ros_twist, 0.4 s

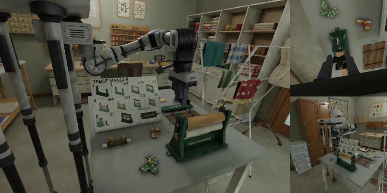R 536 -357 281, 13 -1 -99, 0 100 -1, 31. Base. Camera 211 -761 500, 36 85 -39, 93 -37 6

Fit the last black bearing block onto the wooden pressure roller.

twist: {linear: {x: 0.003, y: 0.000, z: -0.040}, angular: {x: 0.02, y: 0.01, z: 0.02}}
gripper: {position: 0.000}
cmd_vel: {linear: {x: 0.000, y: 0.000}, angular: {z: 0.000}}
